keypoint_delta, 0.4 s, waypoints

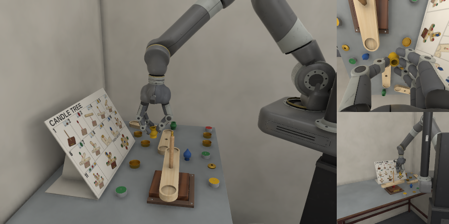R -45 373 845, -4 100 0, -99 -4 12, 21, tips 0 -20 174, 30 16 176, 0 25 178, -30 14 176. Base. Camera 544, 1 34 94, 100 -3 0

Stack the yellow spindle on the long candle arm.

R529440430488499502516501498t500500501i500502501m500493498r500502501 B501500501
